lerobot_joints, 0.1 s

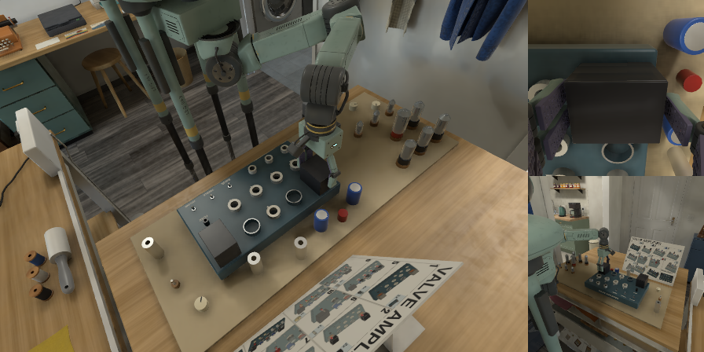R joints -46 105 80 111 72 94 33, 662 -89 106, 0 0 -100, 99 -16 0, 86. Torso joints 619. Base. Camera 925 -458 655, -50 38 -77, 71 70 -12
{"j1.pos": -46.5, "j2.pos": 105.3, "j3.pos": 79.7, "j4.pos": 111.2, "j5.pos": 72.1, "j6.pos": 93.7, "j7.pos": 32.6, "grip.pos": 71, "t1.pos": 618.5, "forward.pos": 0.0, "left.pos": 0.0, "turn_left.pos": 0.0}

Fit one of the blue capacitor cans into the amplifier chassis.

{"j1.pos": -46.5, "j2.pos": 105.9, "j3.pos": 79.0, "j4.pos": 110.7, "j5.pos": 71.3, "j6.pos": 94.3, "j7.pos": 32.8, "grip.pos": 71, "t1.pos": 618.6, "forward.pos": 0.0, "left.pos": 0.0, "turn_left.pos": 0.0}
